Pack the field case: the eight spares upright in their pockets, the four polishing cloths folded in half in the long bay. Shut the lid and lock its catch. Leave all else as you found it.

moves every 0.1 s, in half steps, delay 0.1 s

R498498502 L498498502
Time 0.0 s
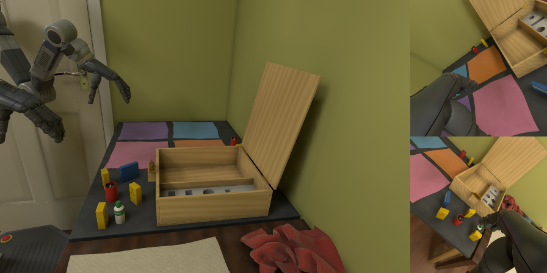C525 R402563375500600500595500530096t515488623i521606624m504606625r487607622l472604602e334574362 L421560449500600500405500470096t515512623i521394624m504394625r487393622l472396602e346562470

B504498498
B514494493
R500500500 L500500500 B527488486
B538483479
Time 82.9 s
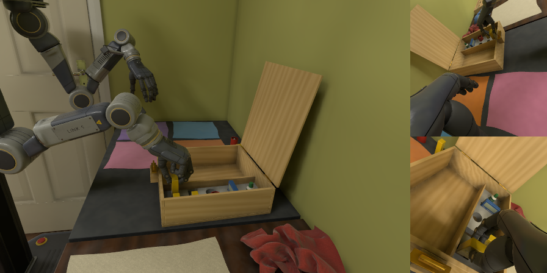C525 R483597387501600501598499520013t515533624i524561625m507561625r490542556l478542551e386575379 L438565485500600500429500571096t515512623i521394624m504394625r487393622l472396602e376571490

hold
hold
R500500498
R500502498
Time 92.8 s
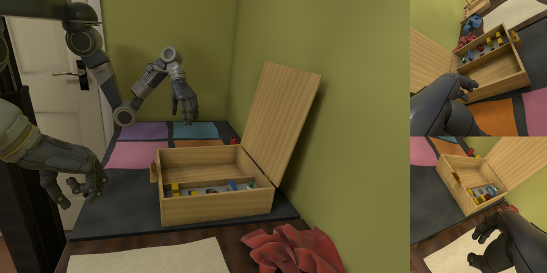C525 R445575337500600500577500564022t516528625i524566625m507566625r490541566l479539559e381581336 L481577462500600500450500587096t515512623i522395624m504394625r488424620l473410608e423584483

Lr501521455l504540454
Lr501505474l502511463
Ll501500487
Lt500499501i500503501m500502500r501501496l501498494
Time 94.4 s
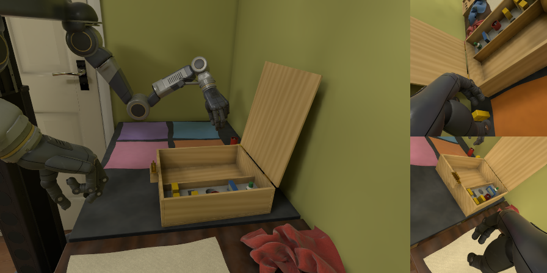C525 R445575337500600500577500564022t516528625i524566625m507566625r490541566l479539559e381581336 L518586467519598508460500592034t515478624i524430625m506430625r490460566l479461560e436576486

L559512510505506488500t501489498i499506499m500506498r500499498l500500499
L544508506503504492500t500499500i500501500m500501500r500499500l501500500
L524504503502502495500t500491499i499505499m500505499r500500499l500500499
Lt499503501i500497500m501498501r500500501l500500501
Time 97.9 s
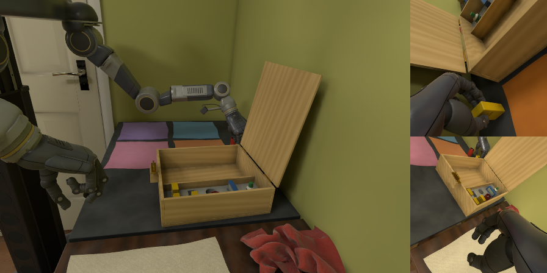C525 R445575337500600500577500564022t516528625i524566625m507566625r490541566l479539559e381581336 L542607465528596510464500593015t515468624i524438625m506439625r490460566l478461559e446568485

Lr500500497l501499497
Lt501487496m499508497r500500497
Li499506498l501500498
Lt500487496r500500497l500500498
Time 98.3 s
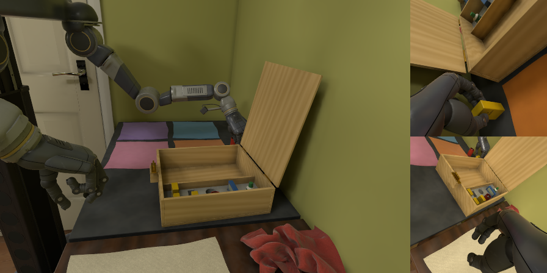C525 R445575337500600500577500564022t516528625i524566625m507566625r490541566l479539559e381581336 L542607465528596510464500593014t516467624i523438625m507439625r490460561l479460556e446568485

hold
L498496501r500499497l500500498
L494480501
L489460501r500499498l500499498
L474442498500496500500
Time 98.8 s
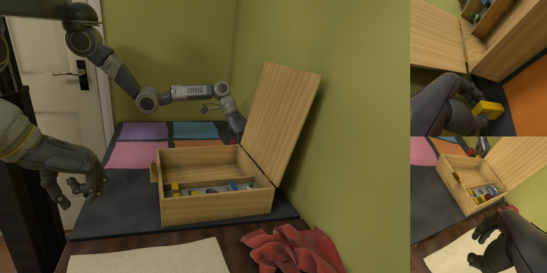C525 R445575337500600500577500564022t516528625i524566625m507566625r490541566l479539559e381581336 L542605465528596510464500593014t515467624i523438625m506439625r490459558l479460553e446568485

L459430495500490500500
L444432489500486500500r499499499l500499499
L435438484500484500500
L433442483501482502500
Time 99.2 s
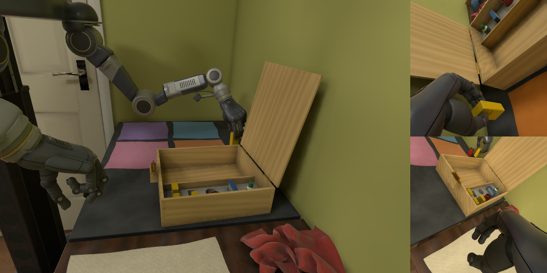C525 R445575337500600500577500564022t516528625i524566625m507566625r490541566l479539559e381581336 L534592464527595512458501591014t515467624i523438625m506439625r490458557l478459552e441572485

L433446481501480502500
L439454471499478503500
L446464463499476503500
L461478451500472500500
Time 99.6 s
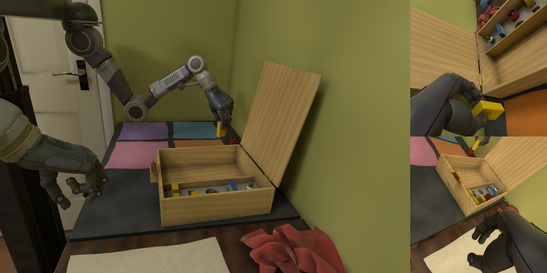C525 R445575337500600500577500564022t516528625i524566625m507566625r490541566l479539559e381581336 L519580459525596516444500583014t515467624i523438625m506439625r490458556l478458551e435577482

L472490442500470500500
L478496437500468500500
L482498435500468500500
L482500435500468500500
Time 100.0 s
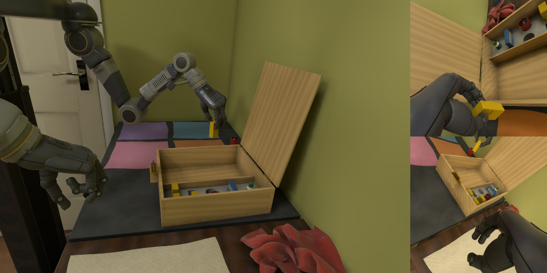C525 R445575337500600500577500564022t516528625i524566625m507566625r490541566l479539559e381581336 L512577447520596521427500569014t515467624i523438625m506439625r490458556l478458551e432579476

L481500438500468500500
L481500438500468500500
L480500436500468500500
L482500435500468500500
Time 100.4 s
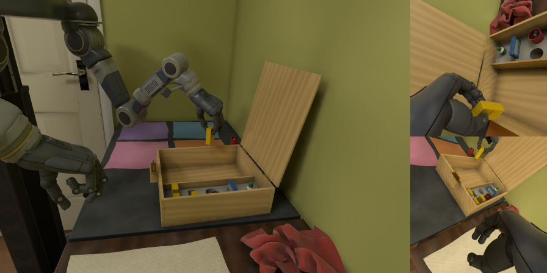C525 R445575337500600500577500564022t516528625i524566625m507566625r490541566l479539559e381581336 L508578433514596526413500549014t515467624i523438625m506439625r490458556l478458551e433578469

L483500437500468500500
L481500438499468498500
L481500438499468498500
L481500438500468500500
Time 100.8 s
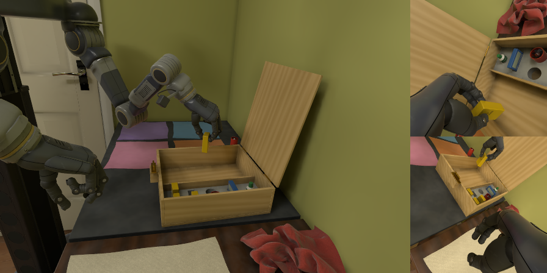C525 R445575337500600500577500564022t516528625i524566625m507566625r490541566l479539559e381581336 L504578419508595529403500526014t515467624i523438625m506439625r490458556l478458551e435575460

L481498438500468500500
L481500438500468500500
L481500438499468498500
L483504441497468499500t499487496r500499499
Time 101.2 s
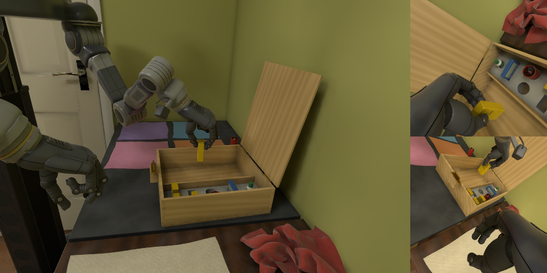C525 R445575337500600500577500564022t516528625i524566625m507566625r490541566l479539559e381581336 L500578405501595530400500502014t515467624i523438625m506439625r490458556l478458551e438568447

L484512448498470501500
L485534458500480500500
L486556469500490500500
L492558484
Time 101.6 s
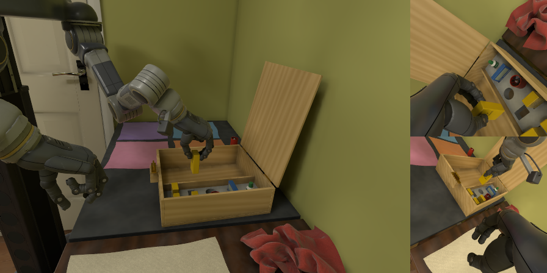C525 R445575337500600500577500564022t516528625i524566625m507566625r490541566l479539559e381581336 L497582392495595530402500481014t514467624i523438625m506439626r490457556l478458551e437561436

L495544494
L496524500
hold
hold
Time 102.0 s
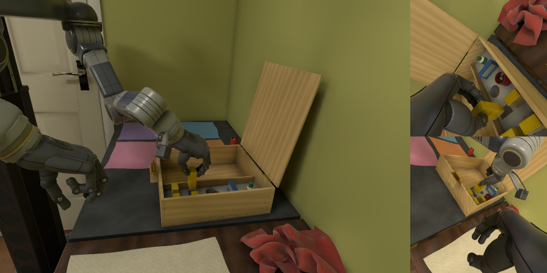C525 R445575337500600500577500564022t516528625i524566625m507566625r490541566l479539559e381581336 L496592390494595529402500479014t514467624i523438625m506439626r490457556l478458551e435562436

hold
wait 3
L499496503
hold
hold
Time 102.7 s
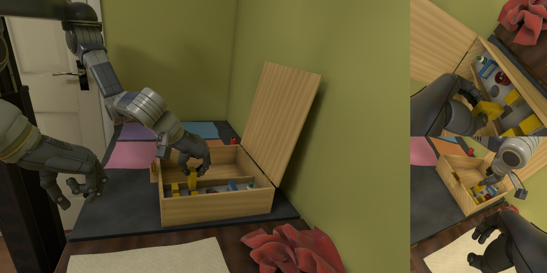C525 R445575337500600500577500564022t516528625i524566625m507566625r490541566l479539559e381581336 L496592390494595529402500479014t514467624i523438625m506439626r490457556l478458551e435563436

hold
L498504501
L498510501499502498500t501488496m500509496
L498518501499504498500
L498520501498504496500
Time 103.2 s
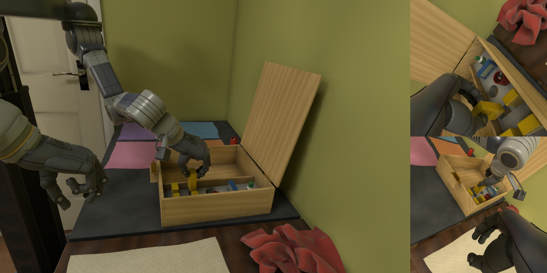C525 R445575337500600500577500564022t516528625i524566625m507566625r490541566l479539559e381581336 L496594390495596529402501480014t515467624i523438625m506439625r490457556l478458551e434563436

L498518501499504498500
L499512503499504498500
L499506503
hold
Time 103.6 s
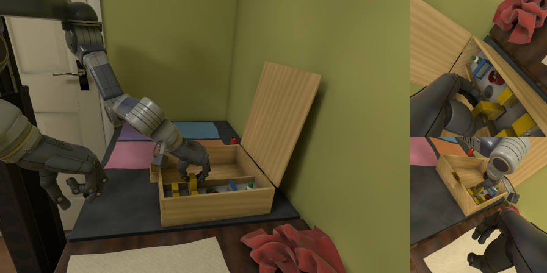C525 R445575337500600500577500564022t516528625i524566625m507566625r490541566l479539559e381581336 L496598390497596529401502483014t515467624i523438625m507439625r490457556l478458551e433565438

hold
L498498501
L498500501
L498502501
L498504501
L498506501
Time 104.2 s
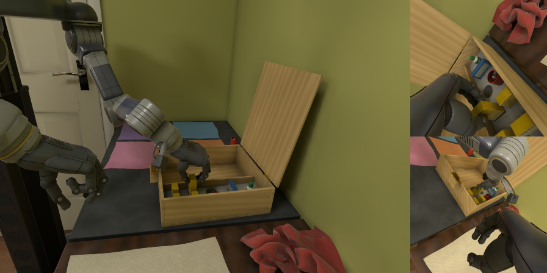C525 R445575337500600500577500564022t516528625i524566625m507566625r490541566l479539559e381581336 L496598390497596529401502483014t515467624i523438625m507439625r490457556l478458551e433565438

L496506502
L497504504
L499502503
hold
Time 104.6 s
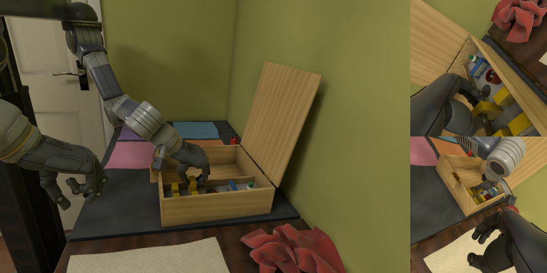C525 R445575337500600500577500564022t516528625i524566625m507566625r490541566l479539559e381581336 L496600390497596529401502483014t515467624i523438625m507440625r490457556l478458551e433566438

hold
hold
L498500501
L498504501
L496510502
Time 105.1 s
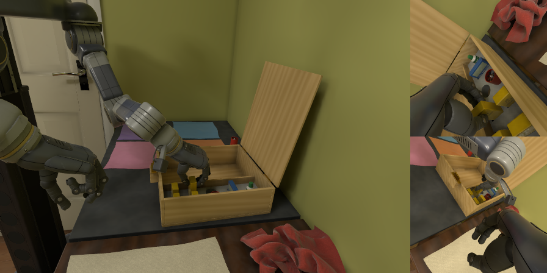C525 R445575337500600500577500564022t516528625i524566625m507566625r490541566l479539559e381581336 L496600389497596529401502483014t515467624i523438625m507440625r490457556l478458551e433566438

L497512504
L499510503
L499506503500500500500
hold
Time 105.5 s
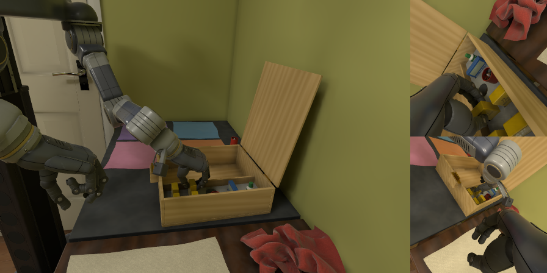C525 R445575337500600500577500564022t516528625i524566625m507566625r490541566l479539559e381581336 L496603390497596529401502483014t515467624i523438625m507440625r490457556l478458551e432566438

L498500501
hold
hold
Lt501490497i500504499m499506497
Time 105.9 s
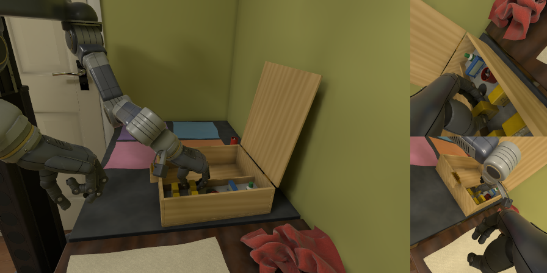C525 R445575337500600500577500564022t516528625i524566625m507566625r490541566l479539559e381581336 L496603389497596529401502483014t515467624i523438625m507440625r490457556l478458551e432566438

Lt500497499i500501500m500502499
Lt500501500i500499500m500499500
Lt500502500i500498500m500498500
Lt500503500i500496500m500497500
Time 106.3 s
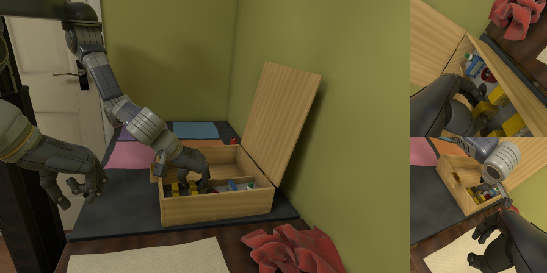C525 R445575337500600500577500564022t516528625i524566625m507566625r490541566l479539559e381581336 L496603389497596529401502483016t515469624i523437625m507438625r490457556l478458551e432566438

Lt500503500m500497500
Li500498500m500496500r500500501l500500501
Lt500502500r500502504l501502503
Lr500501504l501502505
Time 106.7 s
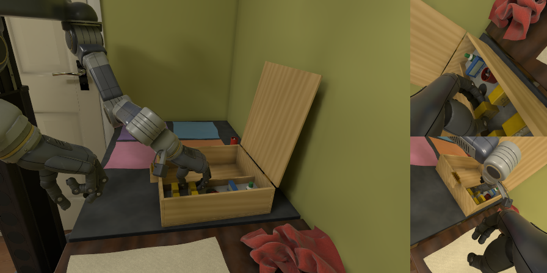C525 R445575337500600500577500564022t516528625i524566625m507566625r490541566l479539559e381581336 L496603389497596529401502483023t515472624i523434625m507434625r490457556l478458551e432566438

Lr500502507l500501503
Li500499500l500500502
Lr500500503l500500502
Lr500500502
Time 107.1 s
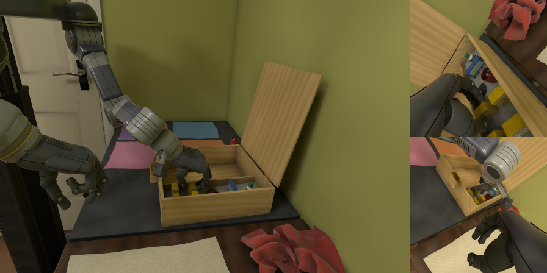C525 R445575337500600500577500564022t516528625i524566625m507566625r490541566l479539559e381581336 L496603389497596529401502483025t515473624i523433625m507433625r490460564l478460556e432566438

L497496504r500500502
L497480504l500500502
L499460503
L500436500r500500501
L500422504l501500501
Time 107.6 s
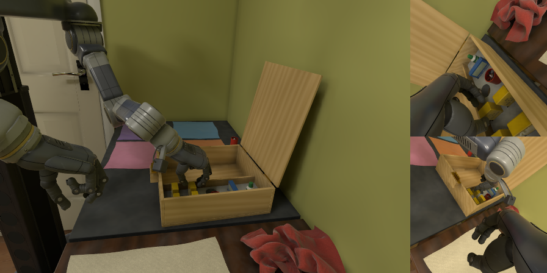C525 R445575337500600500577500564022t516528625i524566625m507566625r490541566l479539559e381581336 L496599390497596529401502483025t515473624i523433625m507433625r490460565l478460558e433566438

L501424520500506500500
L507440539501514502500
L513466563501522502500l500501501
L517488579500528500500
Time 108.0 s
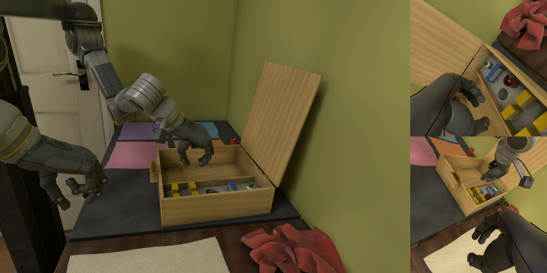C525 R445575337500600500577500564022t516528625i524566625m507566625r490541566l479539559e381581336 L497584393498596529401502488025t515473624i523433625m507433625r490460566l479460559e436564439

L518498586500530500500
L518498586500532500500
L518500586500532500500
L520500586503530501500
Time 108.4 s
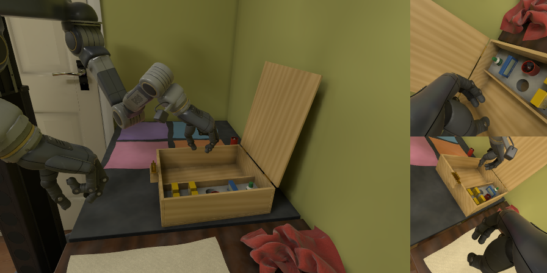C525 R445575337500600500577500564022t516528625i524566625m507566625r490541566l479539559e381581336 L501582411504596528401501511025t515473624i523433625m507433625r490460566l478461560e434574454

L520500586503530501500
L518500586500532500500
L519498587500532500500
L519498587500530500500
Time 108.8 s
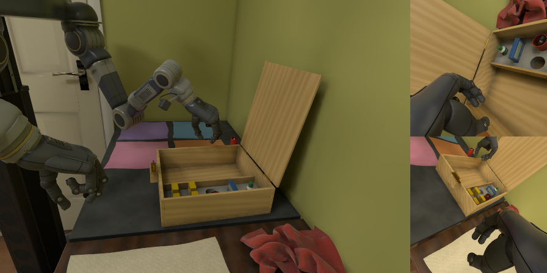C525 R445575337500600500577500564022t516528625i524566625m507566625r490541566l479539559e381581336 L506582430511596527406501534025t515473624i523433625m507433625r490460566l478461560e430580466

L519500587500530500500
L519500587501532502500
L520498586501532502500
L520500586500530500500
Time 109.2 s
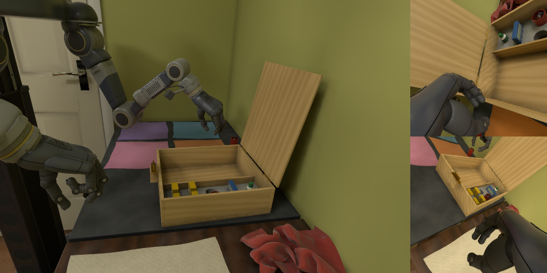C525 R445575337500600500577500564022t516528625i524566625m507566625r490541566l479539559e381581336 L511582449516596524417500555025t515473624i523433625m507433625r490460566l478461560e428582475

L525508582500530500500
L534516577500528500500
L542524571500526500500
L548530565500524500500
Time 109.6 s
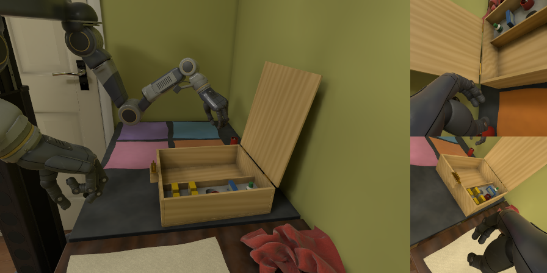C525 R445575337500600500577500564022t516528625i524566625m507566625r490541566l479539559e381581336 L517584466521596520431500572025t515473624i523433625m507433625r490460566l478461560e430580482

L550532562502522499500
L547532559502522499500
L537526548499518498500
L527518533499512498500
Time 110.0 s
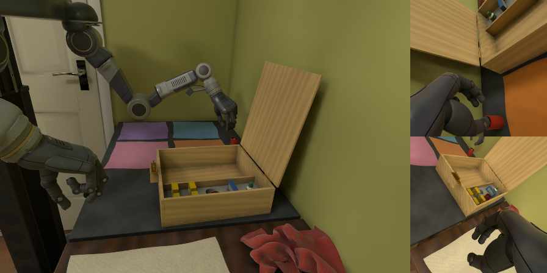C525 R445575337500600500577500564022t516528625i524566625m507566625r490541566l479539559e381581336 L529591480524596516445500584025t515473624i523433625m507433625r490460566l478461560e437575488

L514510518
L503502505502502499500
hold
hold
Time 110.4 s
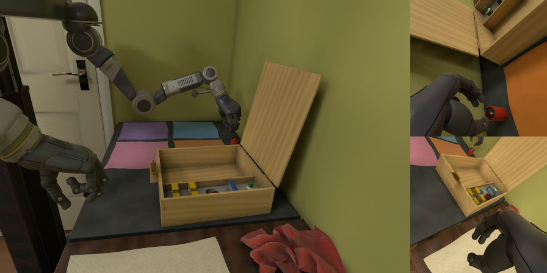C525 R445575337500600500577500564022t516528625i524566625m507566625r490541566l479539559e381581336 L533594484525596515450500587025t515473624i523433625m507433625r490460566l478461560e440573490

hold
hold
L496500497
hold
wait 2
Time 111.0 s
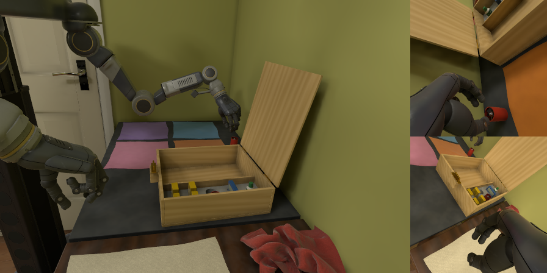C525 R445575337500600500577500564022t516528625i524566625m507566625r490541566l479539559e381581336 L532594484525596515450500587025t515473624i523433625m507433625r490460566l478461560e440573490

L501502502t500509500i500491500m500491500
L505506502t500511500i500490500m500489500
L508508503
L511510503
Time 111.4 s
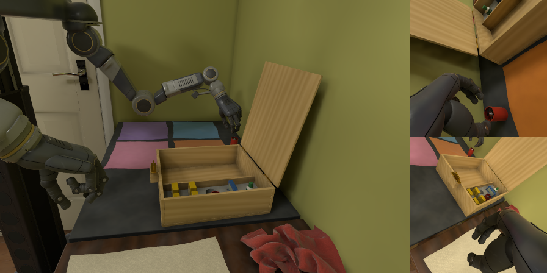C525 R445575337500600500577500564022t516528625i524566625m507566625r490541566l479539559e381581336 L533595484525596515450500587041t515481624i523425625m507425625r490460566l478461560e440573490

L511512503
L511512503
L513512502497502499500
L511514503
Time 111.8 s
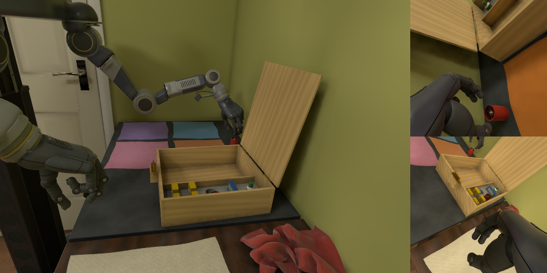C525 R445575337500600500577500564022t516528625i524566625m507566625r490541566l479539559e381581336 L536598485525596515450500587046t515483624i523423625m507422625r490460566l478461560e441571490

L509514504500500500500
L508514503
L505516502
L503518501
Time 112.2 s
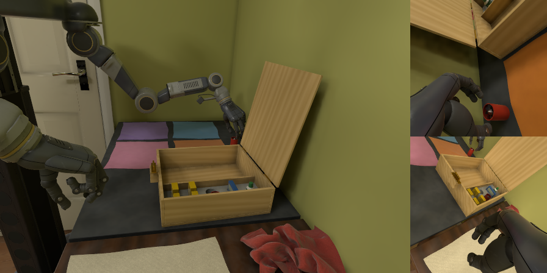C525 R445575337500600500577500564022t516528625i524566625m507566625r490541566l479539559e381581336 L539602485525596514451500587046t515484624i523423625m507422625r490460566l478461560e443570490

L500518500
L497518499
L498518501
L498518501
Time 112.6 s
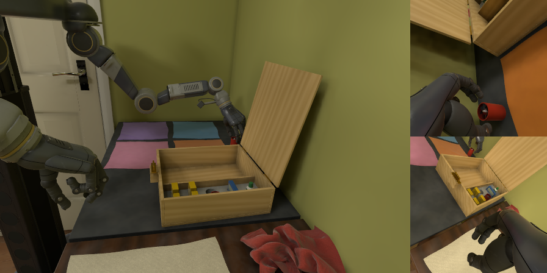C525 R445575337500600500577500564022t516528625i524566625m507566625r490541566l479539559e381581336 L539606485525596514450500587046t515484624i523423625m507422625r490460566l478461560e442570490

L498514501
L498510501
hold
hold
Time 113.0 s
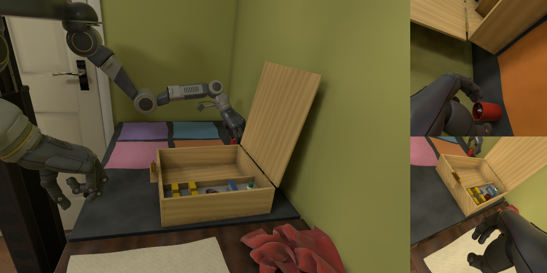C525 R445575337500600500577500564022t516528625i524566625m507566625r490541566l479539559e381581336 L539609485525596514451500587046t515484624i523423625m507422625r490460566l478461560e442571490

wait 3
L496498502
hold
L498498501
hold
hold
Lt500494500i500504500m500505500
hold
Li500504500m500505500
